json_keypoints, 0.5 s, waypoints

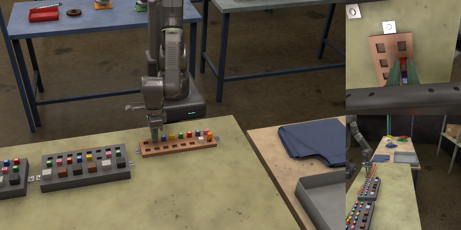R 386 -151 38, -1 0 -100, -100 1 1, 12. Base. Camera 1478 -339 971, -78 18 -60, 23 97 0
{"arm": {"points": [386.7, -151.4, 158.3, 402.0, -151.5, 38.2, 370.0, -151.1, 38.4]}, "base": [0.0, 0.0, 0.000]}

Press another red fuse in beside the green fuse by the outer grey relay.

{"arm": {"points": [386.8, -152.7, 173.4, 396.3, -152.8, 53.4, 376.3, -152.5, 53.5]}}
